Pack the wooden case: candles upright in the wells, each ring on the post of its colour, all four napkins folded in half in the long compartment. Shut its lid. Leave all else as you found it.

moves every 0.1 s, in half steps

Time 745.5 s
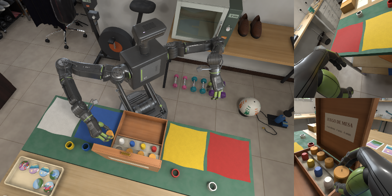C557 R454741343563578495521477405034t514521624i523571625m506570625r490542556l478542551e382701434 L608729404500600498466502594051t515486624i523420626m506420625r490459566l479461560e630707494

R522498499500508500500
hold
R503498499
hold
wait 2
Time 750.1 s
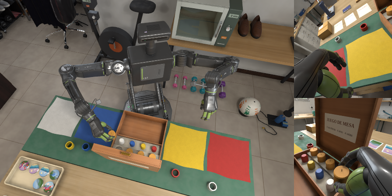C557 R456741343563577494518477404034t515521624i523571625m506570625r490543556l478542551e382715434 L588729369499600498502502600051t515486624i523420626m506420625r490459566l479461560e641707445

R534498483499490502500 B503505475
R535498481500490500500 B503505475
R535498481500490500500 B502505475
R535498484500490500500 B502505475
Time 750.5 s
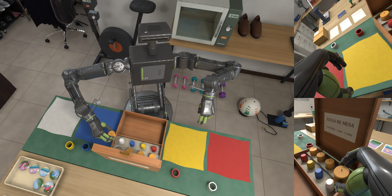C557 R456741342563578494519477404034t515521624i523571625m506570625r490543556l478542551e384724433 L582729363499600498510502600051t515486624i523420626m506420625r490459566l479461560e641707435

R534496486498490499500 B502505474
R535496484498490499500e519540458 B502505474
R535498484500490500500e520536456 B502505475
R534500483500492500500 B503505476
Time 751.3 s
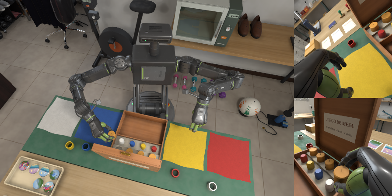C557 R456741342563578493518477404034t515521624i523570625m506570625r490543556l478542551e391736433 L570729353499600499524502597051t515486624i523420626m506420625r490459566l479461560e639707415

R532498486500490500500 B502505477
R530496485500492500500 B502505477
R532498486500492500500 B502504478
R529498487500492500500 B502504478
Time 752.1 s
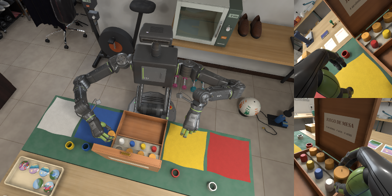C557 R456741342563577493518477404034t514521624i523570625m506570625r490543556l478542551e397740434 L558729345498600499537502593051t515486624i523420626m506420625r490459566l479461560e635707397

R525498490500494500500 B501504482
R524496491500494500500 B502504483
R524498491500494500500 B502503484
R521498489500494500500 B501503484
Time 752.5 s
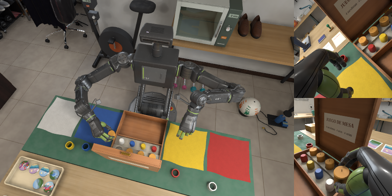C557 R456741342563578493518477404034t514521624i523570625m506570625r490543556l478542551e399741434 L553729342498600499542502591051t515486624i523420626m506420625r490459566l479461560e632707391

R519496493500494500500 B501503485
R518496494500494500500 B501503486
R519498493500494500500 B501503487
R516498493 B501502488
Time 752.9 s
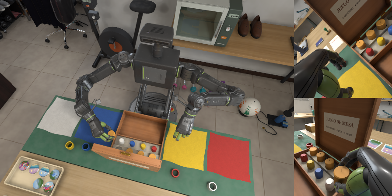C557 R456741342563577494518477404034t514521624i523570625m506570625r490543556l478542551e401741434 L549729340498600499545502589051t515486624i523420626m506420625r490459566l479461560e630707385

R515498495500496500500 B501502489
R512498496 B501502490
R512498496499496502500 B501502492
R512496496 B501502493
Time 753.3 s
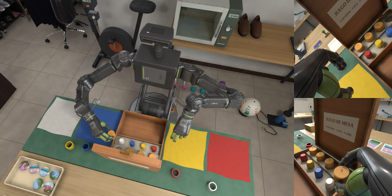C557 R456741343563578493518477404034t514521624i523570625m506570625r490543556l478542551e403742435 L546729339498600499548502588051t515486624i523420626m506420625r490459566l479461560e628707382

R509496496500498500500 B501501493
R508498498498498499500 B500501494
R505498499498498499500 B500501495
R504498500500498500500
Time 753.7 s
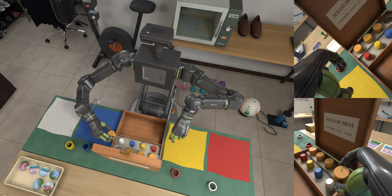C557 R456741342563578493518477404034t514521624i523570625m506570625r490543556l478542551e403742435 L544729338498600499550502587051t515486624i523420626m506420625r490459566l479461560e627707379

B500500498
R502498501
hold
hold
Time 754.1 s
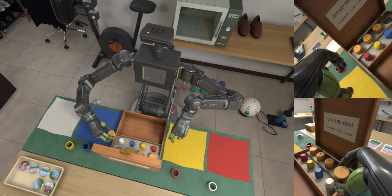C557 R456741343563578493518477404034t514521624i523570625m506570625r490543556l478542551e404742435 L544729338498600499550502587051t515486624i523420626m506420625r490459566l479461560e627707379

hold
Re496492502
Re488474509
Re483462513
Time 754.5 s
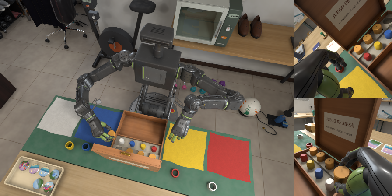C557 R456741343563578493518477404034t514521624i523570625m506570625r490543556l478542551e402739436 L544729338498600499550502587051t515486624i523420626m506420625r490459566l479461560e627707379

Re483458513
Re486462512
Re488458509
Re489460510
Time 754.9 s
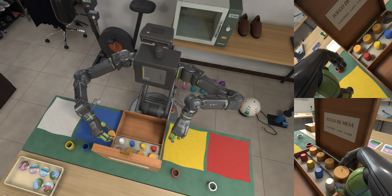C557 R456741343562578493518477404034t514521624i523570625m506570625r490543556l478542551e399730438 L544729338498600499550502587051t515486624i523420626m506420625r490459566l479461560e627707379

Rt503518497e492460505
hold
hold
hold
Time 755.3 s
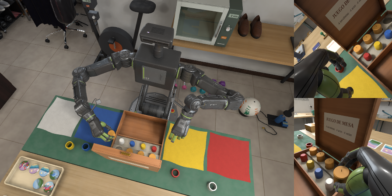C557 R456741343562578493518477404034t515521625i523570625m506570625r490543556l478542551e398725439 L544729338498600499550502587051t515486624i523420626m506420625r490459566l479461560e627707379

R504498500500508500500
R507498497500518500500
R509500494500528500500
R510500492501534498500
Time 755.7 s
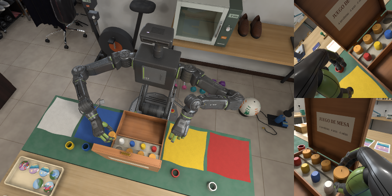C557 R457741341561578484503478403034t515521625i523570625m506570625r490543556l478542551e397724441 L544729338498600499550502587051t515486624i523420626m506420625r490459566l479461560e627707379

R512498491501536498500
R515498490502538501500
R515500490502540501500
R515500490501540498500e506490483
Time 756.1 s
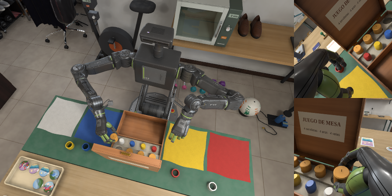C557 R460742338554578469476479405034t515521625i523570625m506570625r490543556l478542551e397720440 L544729338498600499550502587051t515486624i523420626m506420625r490459566l479461560e627707379

R513500489501540498500
R512500488500540500500
R512500488500540500500
R509504489500538500500
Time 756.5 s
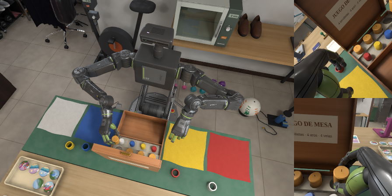C557 R462743335543578455450479416034t515521625i523570625m506570625r490543556l478542551e400720434 L544729338498600499550502587051t515486624i523420626m506420625r490459566l479461560e627707379

R511506490498538499500
R511504490498540499500
R512504488501538498500
R512504488501538498500
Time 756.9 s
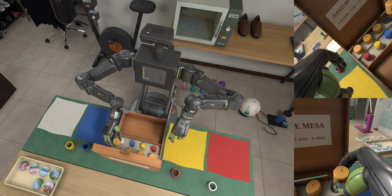C557 R464744332529578445428480434034t515521625i523570625m506570625r490543556l478542551e407722424 L544729338498600499550502587051t515486624i523420626m506420625r490459566l479461560e627707379

R512506488500538500500e545498445
R509508489500536500500e543498452
R506520487500530500500e542502458
R504534486500524500500t501518495m500494498
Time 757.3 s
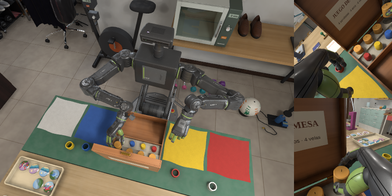C557 R466748328515578439414480453034t515521625i523570625m506570625r490543556l478542551e416722414 L544729338498600499550502587051t515486624i523420626m506420625r490459566l479461560e627706379

R502540489500514500500
R500534496500506500500
R499522502
hold
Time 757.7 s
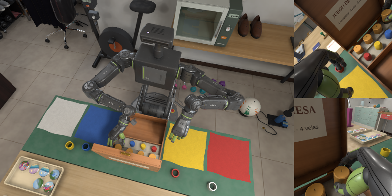C557 R466754327512578439412480457034t515521624i523570625m506570625r490543556l478542551e419726411 L544729338498600499550502587051t515486624i523420626m506420625r490459566l479461560e627707379

R499498502
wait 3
R498496503
R497496505
hold
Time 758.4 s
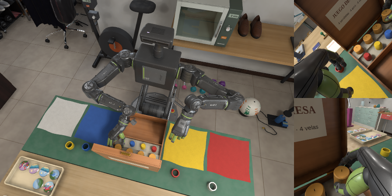C557 R466754327512578439412480457034t515521624i523570625m506570625r490543556l478542551e419726411 L544729338498600499550502587051t515486624i523420626m506420625r490459566l479461560e627707379

hold
hold
R499502502
R498506499
R497506501
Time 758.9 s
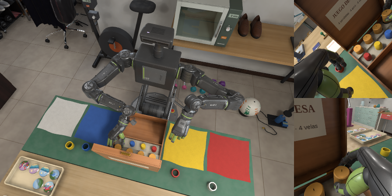C557 R465755327512578439412480457034t515521624i523570625m506570625r490543556l478542551e419727411 L544729338498600499550502587051t515486624i523420626m506420625r490459566l479461560e627707379

R499504502
R501506503
R501508503
R499508502
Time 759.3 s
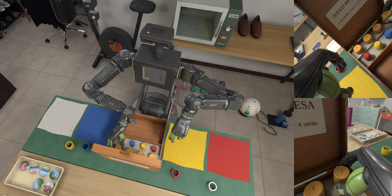C557 R465757327512578439412480457034t515521624i523570625m506570625r490543556l478542551e419728411 L544729338498600499550502587051t515486624i523420626m506420625r490459566l479461560e627707379

R499506502
R498506503
R498504503
R499502502
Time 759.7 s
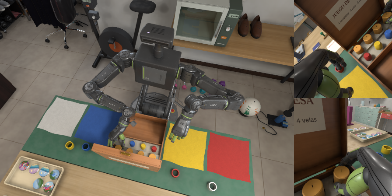C557 R465759327512578439412480457034t515521624i523570625m506570625r490543556l478542551e419729412 L544729338498600499550502587051t515486624i523420626m506420625r490459566l479461560e627707379

hold
hold
hold
Rt501509499i499495499m500496499
Rt500501500i500499500m500499500
